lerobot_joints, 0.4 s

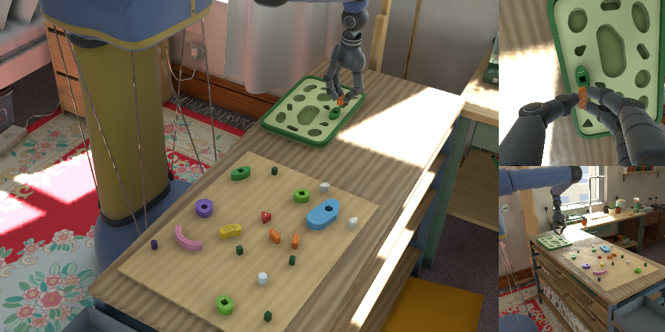R joints 95 -2 -110 94 -70 5 13, 640 218 77, -3 -1 -100, -99 13 2, 11, tips 0 -16 176, 15 17 178, -15 17 178. Torso joints 792. Base. Camera 1455 -1329 1185, -47 62 -63, 79 61 1
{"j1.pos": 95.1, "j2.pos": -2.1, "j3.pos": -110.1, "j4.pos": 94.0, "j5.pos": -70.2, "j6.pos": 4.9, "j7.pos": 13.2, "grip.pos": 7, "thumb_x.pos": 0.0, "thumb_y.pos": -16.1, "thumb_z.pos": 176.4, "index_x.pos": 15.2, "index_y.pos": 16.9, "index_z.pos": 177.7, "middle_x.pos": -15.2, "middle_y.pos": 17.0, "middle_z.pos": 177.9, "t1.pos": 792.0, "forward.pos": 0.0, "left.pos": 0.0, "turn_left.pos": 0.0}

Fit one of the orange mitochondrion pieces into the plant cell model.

{"j1.pos": 93.7, "j2.pos": -5.5, "j3.pos": -110.0, "j4.pos": 91.3, "j5.pos": -69.7, "j6.pos": 4.2, "j7.pos": 13.0, "grip.pos": 0, "thumb_x.pos": 0.0, "thumb_y.pos": -8.2, "thumb_z.pos": 173.6, "index_x.pos": 15.2, "index_y.pos": 10.7, "index_z.pos": 175.5, "middle_x.pos": -15.2, "middle_y.pos": 10.3, "middle_z.pos": 175.8, "t1.pos": 792.0, "forward.pos": 0.0, "left.pos": 0.0, "turn_left.pos": 0.0}
